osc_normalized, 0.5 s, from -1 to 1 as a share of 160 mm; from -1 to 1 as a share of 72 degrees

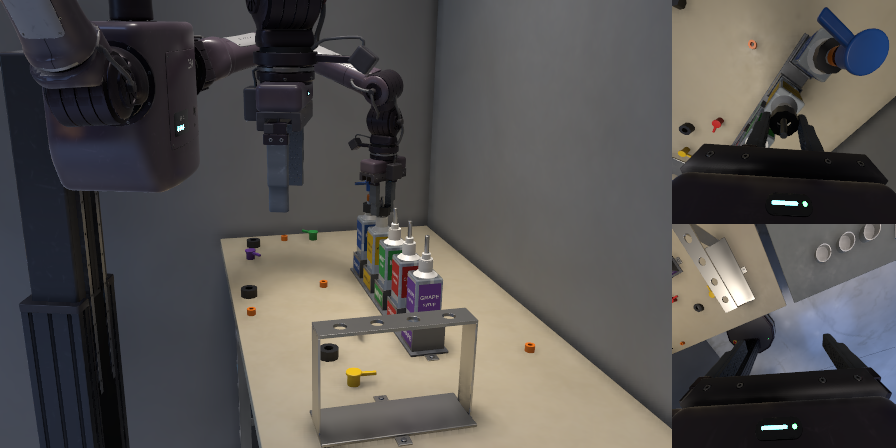R 376 -400 450, 0 0 -100, 0 -100 0, 110. L 480 383 207, 0 0 -100, 67 74 0, 38. Base. Camera 489 -1134 634, -7 95 -29, 100 8 1

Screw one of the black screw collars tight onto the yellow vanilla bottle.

[0.000, 0.000, 0.000, 0.000, 0.000, 0.000, -1.00, 0.005, -0.009, -0.023, 0.000, 0.000, 0.000, 0.49, 0.000, 0.000, 0.000]
